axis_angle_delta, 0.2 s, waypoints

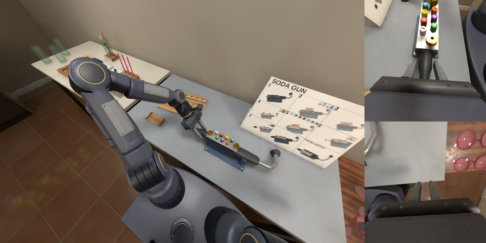R 267 -420 182, 0 0 -100, -1 -100 0, 20. L 362 127 70, 0 -69 -72, -100 0 0, 43. Base. Head 33 54. Camera 33 39 620, 49 31 -81, 54 -84 0

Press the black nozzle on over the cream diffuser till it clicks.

right position: 0.0 0.0 0.0
left position: 0.0 0.1 0.0; rotation: -0.91 -0.41 -0.10 0.3; gripper: 6.0
base: 0.0 0.0 0.0
